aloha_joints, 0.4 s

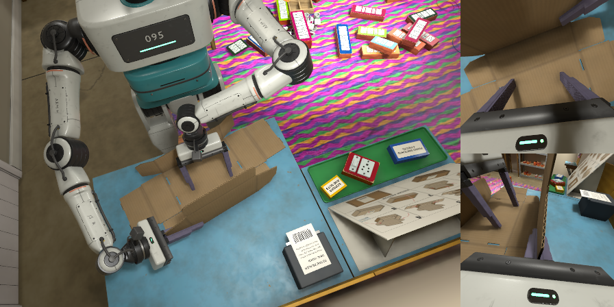R joints 68 18 -77 30 -44 84 -103, 560 -56 42, -21 85 -48, 97 23 -2, 2. L joints 92 14 -111 110 -114 74 -76, 424 21 18, 31 1 -95, 3 -100 0, 120. Torso joints 339. Base. Camera 811 48 917, -45 6 -89, 30 95 -9
[1.601, 0.252, -1.934, 1.918, -1.996, 1.287, -1.333, 0.94, 1.179, 0.308, -1.352, 0.523, -0.765, 1.464, -1.803, 0.02, 0.339, 0.000, 0.000, 0.000]

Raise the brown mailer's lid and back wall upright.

[1.591, 0.236, -1.945, 1.888, -2.004, 1.242, -1.423, 0.94, 1.150, 0.442, -1.340, 0.716, -0.759, 1.372, -1.716, 0.02, 0.339, 0.000, 0.000, 0.001]
